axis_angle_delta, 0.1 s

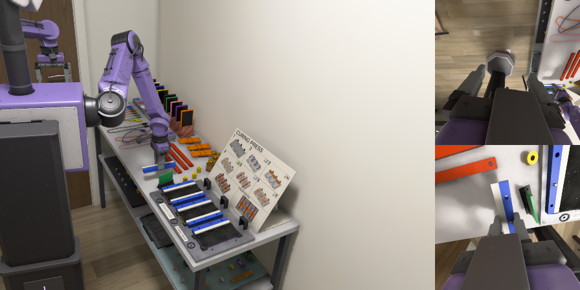R 276 -451 66, 0 0 -100, -98 -19 0, 28. L 515 -46 374, 0 0 -100, 0 -100 0, 94. Base. Camera -1060 -197 923, 82 -32 -48, -32 -94 9

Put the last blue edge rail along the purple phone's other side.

right position: -3.4 -1.1 4.1; rotation: 0.32 0.88 -0.34 0.3; gripper: 0.1
left position: 0.0 0.0 0.0; rotation: -0.85 -0.38 0.35 0.1
base: 0.0 0.0 0.0
